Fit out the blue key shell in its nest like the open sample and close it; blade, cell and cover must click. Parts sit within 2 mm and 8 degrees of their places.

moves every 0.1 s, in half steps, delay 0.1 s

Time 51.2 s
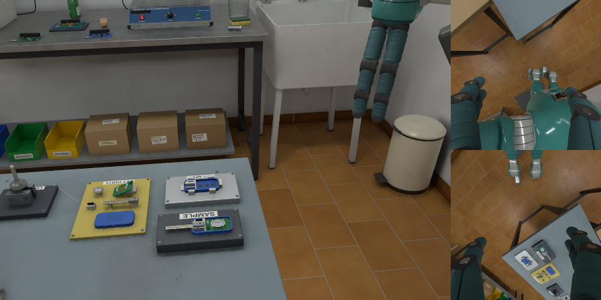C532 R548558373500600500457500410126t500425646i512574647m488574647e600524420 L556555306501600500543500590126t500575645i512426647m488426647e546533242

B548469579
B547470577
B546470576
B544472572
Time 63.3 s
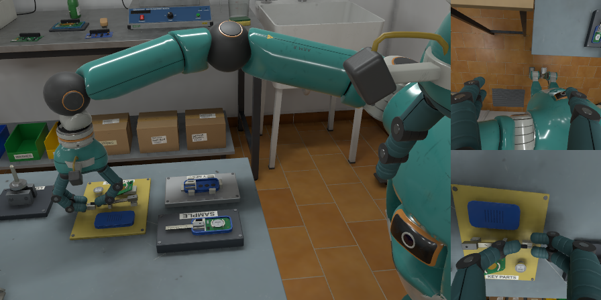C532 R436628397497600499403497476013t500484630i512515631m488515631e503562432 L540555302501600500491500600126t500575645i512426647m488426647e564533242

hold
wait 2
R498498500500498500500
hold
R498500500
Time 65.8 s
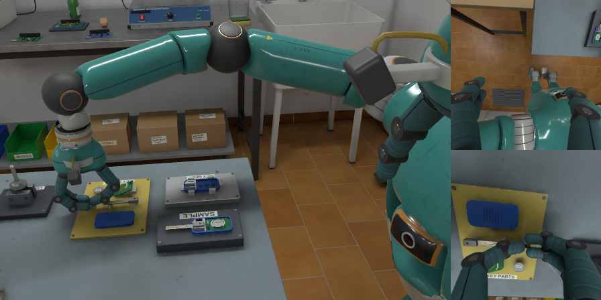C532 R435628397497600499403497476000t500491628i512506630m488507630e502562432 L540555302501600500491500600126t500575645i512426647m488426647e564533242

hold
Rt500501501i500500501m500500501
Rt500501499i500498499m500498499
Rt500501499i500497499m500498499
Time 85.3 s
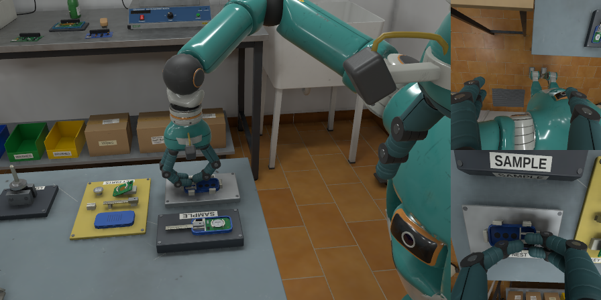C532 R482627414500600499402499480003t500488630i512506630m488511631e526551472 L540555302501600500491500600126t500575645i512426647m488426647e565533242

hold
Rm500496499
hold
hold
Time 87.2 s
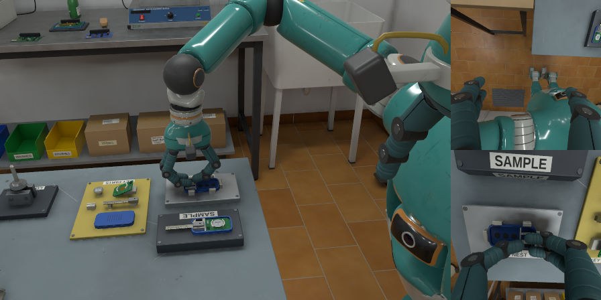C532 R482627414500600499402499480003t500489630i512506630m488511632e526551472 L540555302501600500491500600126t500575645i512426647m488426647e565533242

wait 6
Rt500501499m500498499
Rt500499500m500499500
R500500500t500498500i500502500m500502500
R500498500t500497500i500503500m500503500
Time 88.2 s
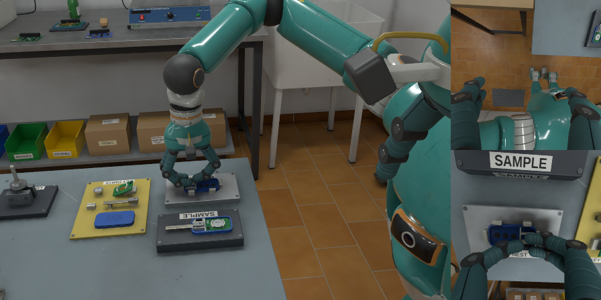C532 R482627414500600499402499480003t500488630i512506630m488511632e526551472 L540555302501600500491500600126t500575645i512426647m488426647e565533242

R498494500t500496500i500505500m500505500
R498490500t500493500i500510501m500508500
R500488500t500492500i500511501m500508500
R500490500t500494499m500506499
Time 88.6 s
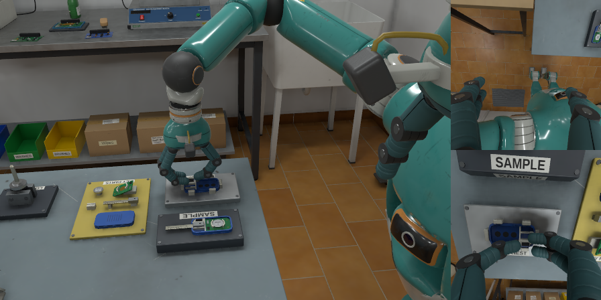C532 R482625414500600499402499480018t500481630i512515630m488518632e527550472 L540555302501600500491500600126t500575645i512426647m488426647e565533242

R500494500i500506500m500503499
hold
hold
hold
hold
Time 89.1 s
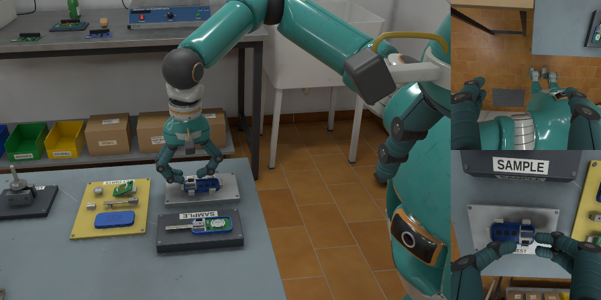C532 R482624414500600499402499480026t500478629i512521630m488521631e527550472 L540555302501600500491500600126t500575645i512426647m488426647e565533242

Rt500505500i500496500m500495500
R502502500500498502500t500506500i500495500
R502504500500494502500m500495500
R502506500499494504500t500500499i500499500m500499500
R500508500t500501499i500499499m500498499
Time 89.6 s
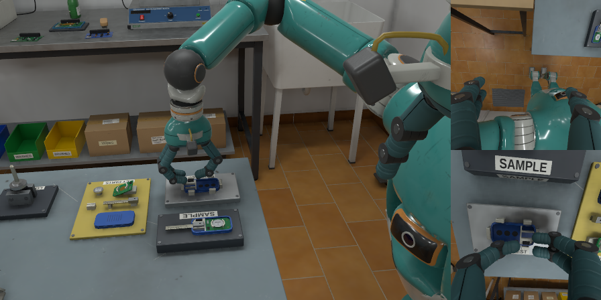C532 R483625414498600499403498477016t500483629i512516630m488516631e527551473 L540555302501600500491500600126t500575645i512426647m488426647e565533242

R500508500t500498500i500499500m500499500
R500506500500498500500t500501500i500498500m500497499e499496496
R500506500t500501501m500499500
Rt500502500i500499500m500499500
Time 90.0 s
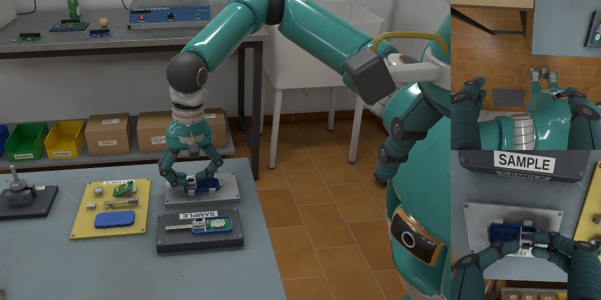C532 R482627414497600499403497476015t500483629i512515630m488515630e527550473 L540555302501600500491500600126t500575645i512426647m488426647e565533242

hold
Ri500499500m500498500
Rm500500501
Rm500501500
Rm500501500
hold
Ri500501500
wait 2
Rt500505500i500495500m500495500
Ri500495500
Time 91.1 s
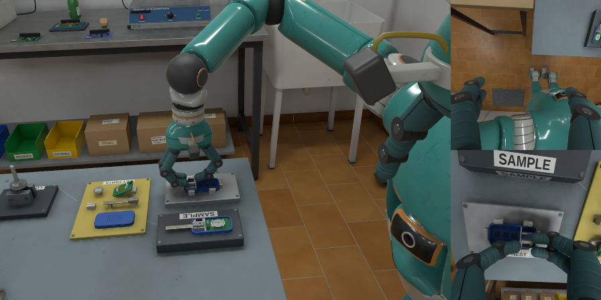C532 R483627414497600499403497476013t500484629i512515630m488515631e527550473 L540555302501600500491500600126t500575645i512426647m488426647e565533242

Rm500495500
Rt500503500i500495500m500495500
Rt500498500i500495500m500500499
hold
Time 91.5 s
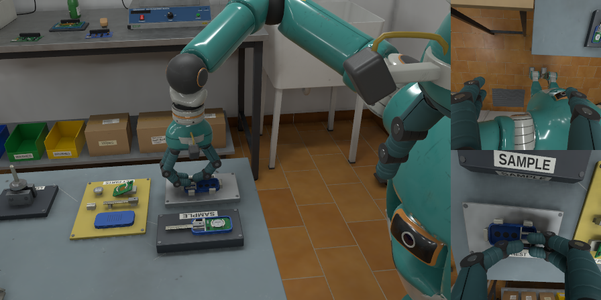C532 R483627414497600499403497476005t500488630i512509630m488511632e527550473 L540555302501600500491500600126t500575645i512426647m488426647e565533242

Rt500501499i500501500m500498499
Rt500504499i500500499m500496499
Rt500504499
Rt500501500i500499500m500499499
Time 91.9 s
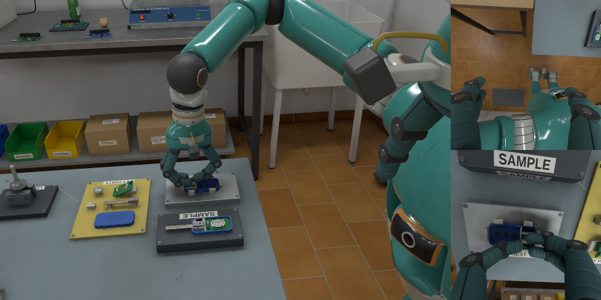C532 R483627414497600499403497476004t500488630i512507630m488511631e527550473 L540555302501600500491500600126t500575645i512426647m488426647e565533242

Rt500502499i500498500m500497498
hold
Rm500496498
Rt500503498
Ri500499500
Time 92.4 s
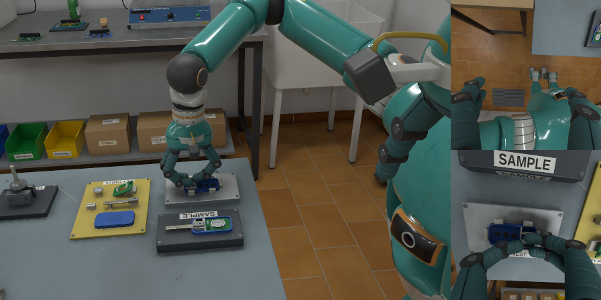C532 R483627414497600499403497476003t500488630i512505630m488511631e527550473 L540555302501600500491500600126t500575645i512426647m488426647e565533242

hold
hold
R500500498
hold
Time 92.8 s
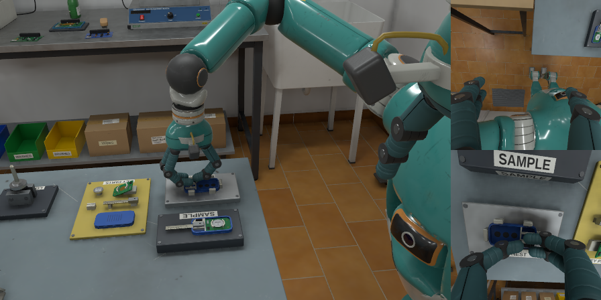C532 R483627414497600499403497476002t500488629i512505630m488511631e527550473 L540555302501600500491500600126t500575645i512426647m488426647e565533242

R500498498
hold
R500500498
R500500498
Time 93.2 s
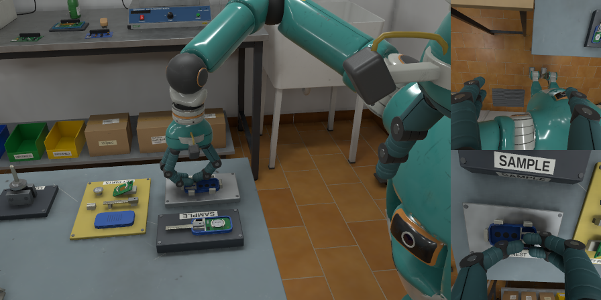C532 R483627414497600499403497476002t500488629i512505630m488511631e527550473 L540555302501600500491500600126t500575645i512426647m488426647e565533242

hold
hold
hold
hold
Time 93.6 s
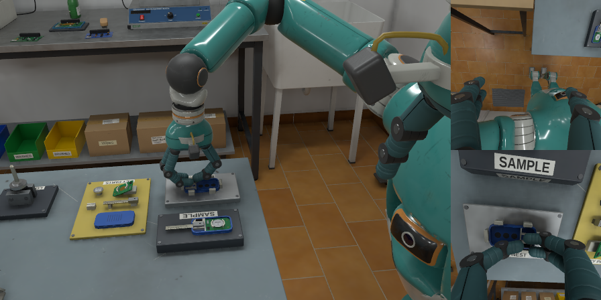C532 R483626413497600499403497476002t500488629i512505630m488511631e527550473 L540555302501600500491500600126t500575645i512426647m488426647e565533242

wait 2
R500500498
hold
R500500498
hold
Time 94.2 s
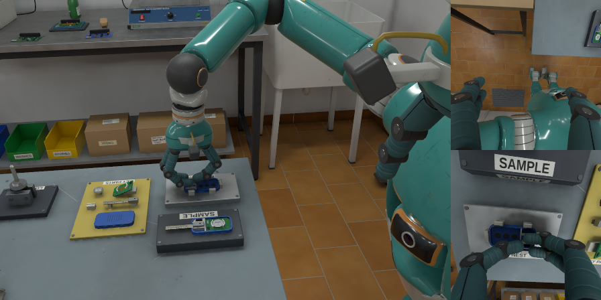C532 R483626413497600499403497476002t500488629i512505630m488511631e527550472 L540555302501600500491500600126t500575645i512426647m488426647e565533242

hold
hold
hold
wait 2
R500498500
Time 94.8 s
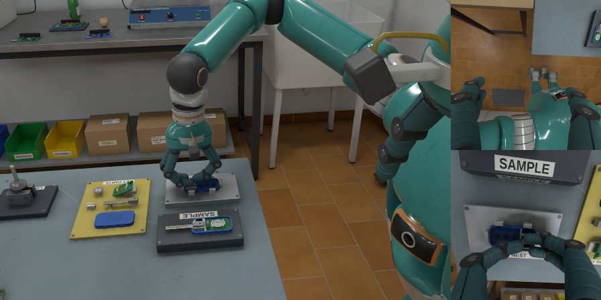C532 R483626413497600499403497476002t500488629i512505630m488511631e527550472 L540555302501600500491500600126t500575645i512426647m488426647e565533242

hold
R500500502
hold
hold
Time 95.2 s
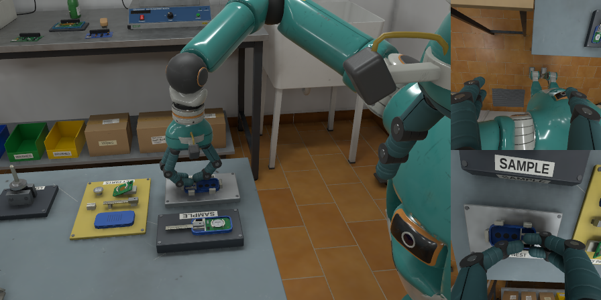C532 R483626413497600499403497476002t500488629i512505630m488511631e527550472 L540555302501600500491500600126t500575645i512426647m488426647e565533242

R500500502
hold
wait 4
R500502500
Rt500502499m500495497
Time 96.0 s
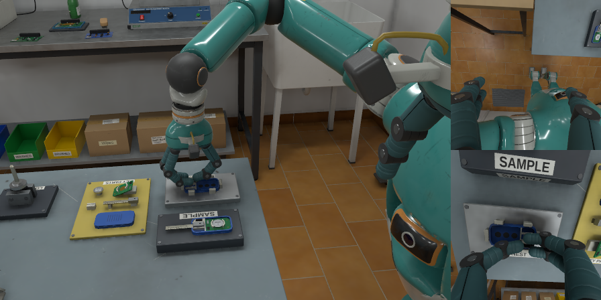C532 R483626413497600499403497476002t500488629i512505630m488511631e527550473 L540555302501600500491500600126t500575645i512426647m488426647e565533242

R500502498
R500502498
R500502500
hold
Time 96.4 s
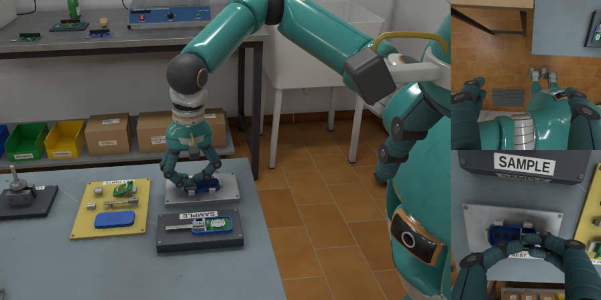C532 R483627413497600499403497476003t500488630i512505630m488511631e527550473 L540555302501600500491500600126t500575645i512426647m488426647e565533242

hold
hold
hold
hold
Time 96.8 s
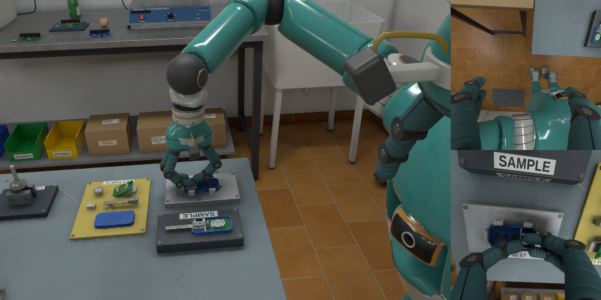C532 R483627413497600499403497476003t500488630i512505630m488511631e527550473 L540555302501600500491500600126t500575645i512426647m488426647e565533242

hold
Rt500501500m500498499
Rt500501500m500499500
Rt500498500i500502500m500502500
Rt500497500i500503500m500503500
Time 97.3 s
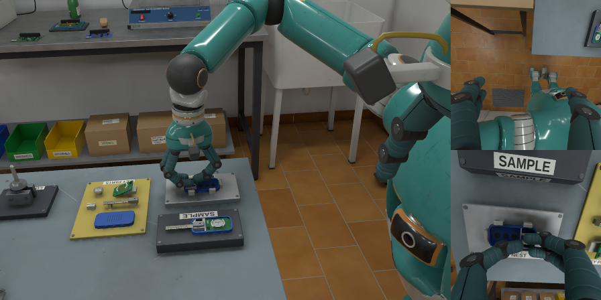C532 R483627413497600499403497476003t500488630i512505630m488511631e527550473 L540555302501600500491500600126t500575645i512426647m488426647e565533242

Rt500495500i500505500m500505500
Rt500493500i500512501m500507500
Rt500495500m500505500
hold
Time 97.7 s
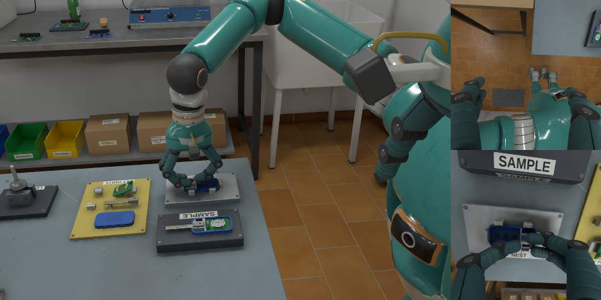C532 R483627413497600499403497476012t500483630i512509630m488515631e527550473 L540555302501600500491500600126t500575645i512426647m488426647e565533242

Rt500499499i500504500
hold
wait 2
R500498500
R500494500
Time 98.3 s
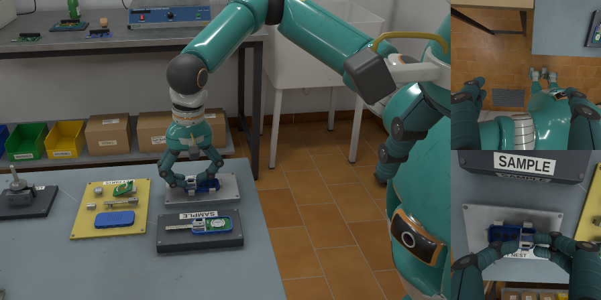C532 R483627413497600499403497476020t500481629i512518630m488518631e527550473 L540555302501600500491500600126t500575645i512426647m488426647e565533242

R496490499
R488486498500502500500
R470486498500504498500
R446490496500506498500
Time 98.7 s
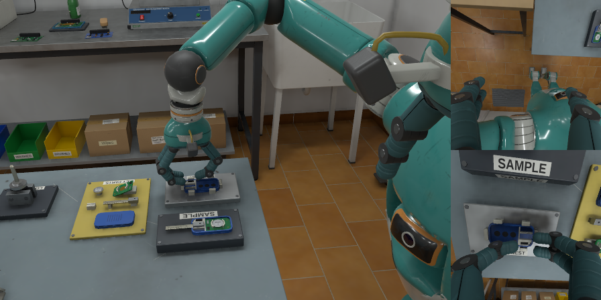C532 R481625413497600499403497477020t500481629i512518630m488518631e527550472 L540555302501600500491500600126t500575645i512426647m488426647e565533242

R426494494500508498500
R414498492502510498500e459502448
R410500494502510500500e458502442
R412500494500510500500
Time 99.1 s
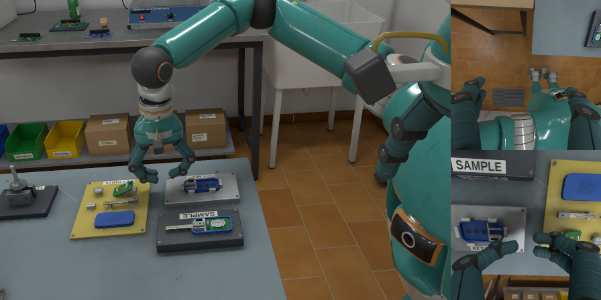C532 R464623412499600500401499483020t500480629i512518630m488518631e517551460 L540555302501600500491500600126t500575645i512426647m488426647e565533242

R424504493500510500500
R440506496500508500500
R462506497
R482506499
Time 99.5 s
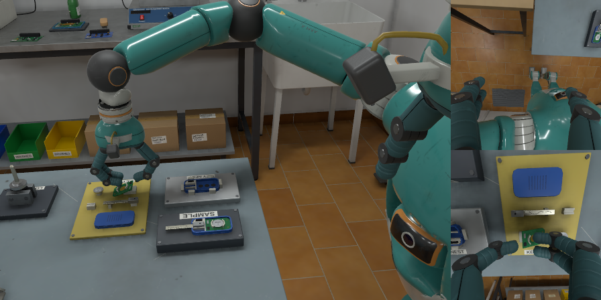C532 R449624411500600499401500490020t500480629i512518630m488518631e510555451 L540555302501600500491500600126t500575645i512426647m488426647e565533242

R494504499
hold
hold
hold
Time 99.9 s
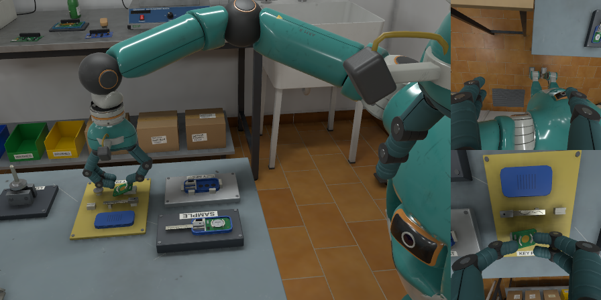C532 R447625411500600499401500490020t500480629i512518630m488518631e510555451 L540555302501600500491500600126t500575645i512426647m488426647e565533242

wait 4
R500502502
R502504502
R502508500
R500510500502502502500
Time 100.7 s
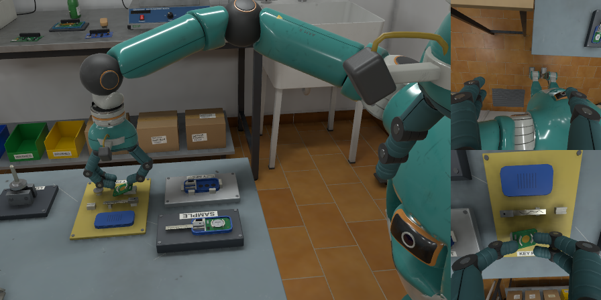C532 R448625411500600499401500490020t500480629i512518630m488518631e510555451 L540555302501600500491500600126t500575645i512426647m488426647e565533242

R500510500
R500508500500500500500
R500508500
R500506500
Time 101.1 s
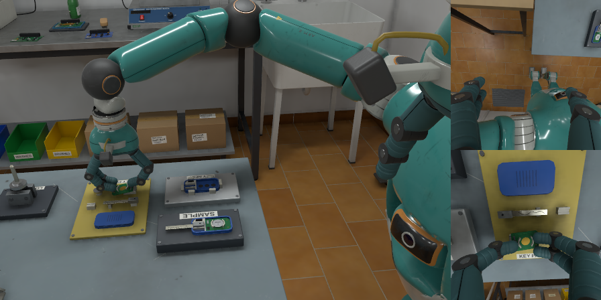C532 R448627411499600500400499490020t500480629i512518630m488518631e510556451 L540555302501600500491500600126t500575645i512426647m488426647e565533242

hold
hold
R500500500t500505500i500496500m500495499
Rt500506500i500495500
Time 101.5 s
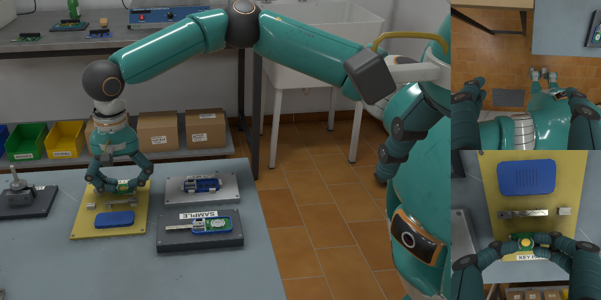C532 R448628411499600500400499490020t500481629i512518630m488518631e510556451 L540555302501600500491500600126t500575645i512426647m488426647e565533242

Rm500495499
Rt500500499i500499499m500499499
Rt500502498i500497498m500497498
Rt500503498i500496497m500496498
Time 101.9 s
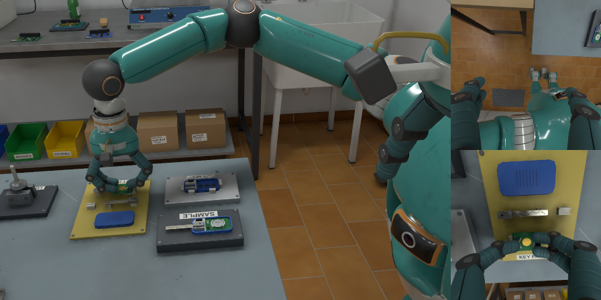C532 R448628411499600500400499490017t500482629i512516631m488516631e510556451 L540555302501600500491500600126t500575645i512426647m488426647e565533242

Ri500497498
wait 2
R500496500
R500490500
R502484500500496500500
R504482501500490500500
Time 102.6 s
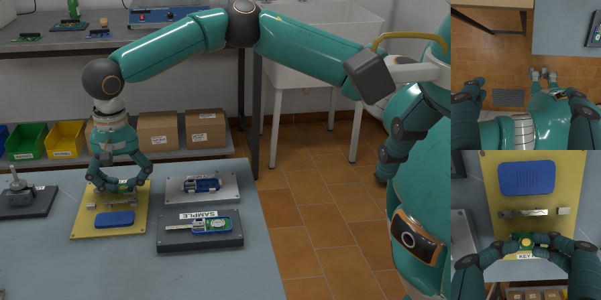C532 R448627411499600500400499490016t500482629i512516631m488516631e510556451 L540555302501600500491500600126t500575645i512426647m488426647e565533242

R510482499500478500500
R516486500500466498500e507488507
R522494501500452498500e510490514
R528498502500440500500e513498524
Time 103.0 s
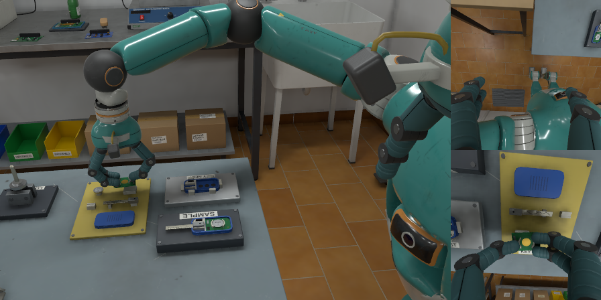C532 R450623411500600500405500470016t500482629i512516630m488516631e512554454 L540555302501600500491500600126t500575645i512426647m488426647e565533242

R534500503500430500500e515498526
R538500503500422498500
R540500502500414498500
R542500502500408500500
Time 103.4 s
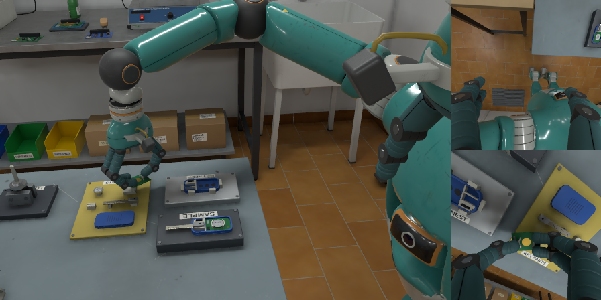C532 R457623412500600500429500429016t500482629i512516630m488516631e514554458 L540555302501600500491500600126t500575645i512426647m488426647e565533242

R546500502500404500500e518500529
R548500503500400498500e520496527
R548500501500398498500e520498527
R548500501500398500500e520502527
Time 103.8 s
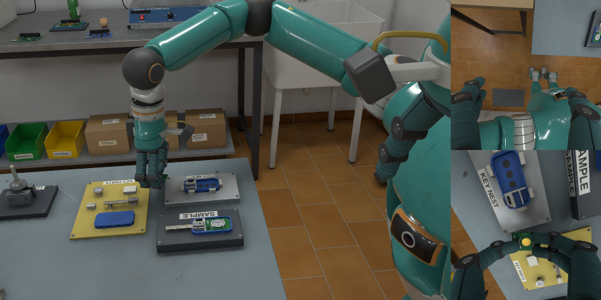C532 R467623412500600500494500400016t500482629i512516630m488516631e519554465 L540555302501600500491500600126t500575645i512426647m488426647e565533242

R546500502500400500500e520502527
R546500504500402498500e519504525
R544500502500406498500e517502521
R542502502500412498500e517504521
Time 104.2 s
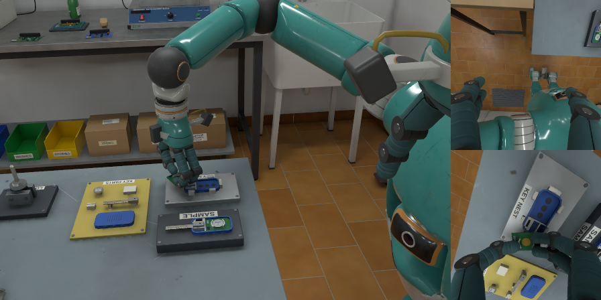C532 R478623412500600500565500424016t500482629i512516630m488516631e523554471 L540555302501600500491500600126t500575645i512426647m488426647e565533242

R536498501498418500500e518500519
R534500501498426500500
R530500502500438500500
R524502501500448500500
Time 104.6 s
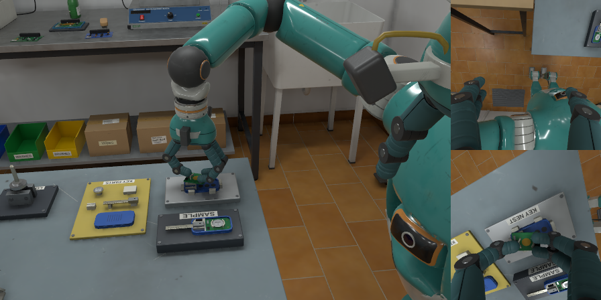C532 R487623413500600499599500483016t500482629i512516630m488516631e527555475 L540555302501600500491500600126t500575645i512426647m488426647e565533242

R516504500500462500500
R512506500500474500500
R506506501
R502506500498496500500
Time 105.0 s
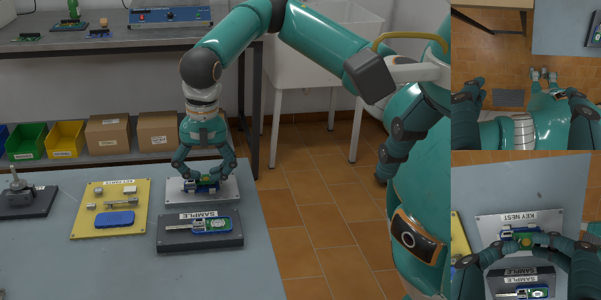C532 R490624413500600499600500508016t500482629i512516630m488516631e528556477 L540555302501600500491500600126t500575645i512426647m488426647e565533242

hold
R500500500500500500500
hold
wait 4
R500502500500500498500
